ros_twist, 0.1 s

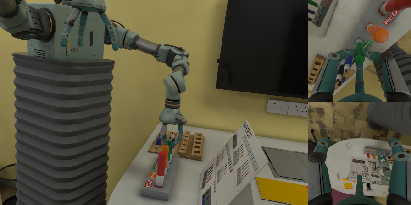R 377 -243 516, 0 0 -100, 0 100 0, 142, tips 0 -82 147, 71 41 147, -71 41 147. L 500 96 149, 0 0 -100, -6 -100 0, 18, tips 0 16 145, 14 -9 145, -16 -9 145. Base. Camera 957 -818 534, -50 84 -21, 85 52 9

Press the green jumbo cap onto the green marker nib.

right_twist: {linear: {x: 0.000, y: 0.000, z: 0.000}, angular: {x: 0.00, y: 0.00, z: 0.00}}
right_gripper: {position: 0.142}
right_thumb: {thumb_x: 0.000, thumb_y: 0.000, thumb_z: 0.000}
right_index: {index_x: 0.000, index_y: 0.000, index_z: 0.000}
right_middle: {middle_x: 0.000, middle_y: 0.000, middle_z: 0.000}
left_twist: {linear: {x: -0.004, y: -0.001, z: 0.021}, angular: {x: 0.00, y: 0.00, z: 0.00}}
left_gripper: {position: 0.003}
left_thumb: {thumb_x: 0.000, thumb_y: 0.119, thumb_z: 0.067}
left_index: {index_x: 0.144, index_y: -0.089, index_z: 0.112}
left_middle: {middle_x: -0.151, middle_y: -0.087, middle_z: 0.114}
cmd_vel: {linear: {x: 0.000, y: 0.000}, angular: {z: 0.00}}
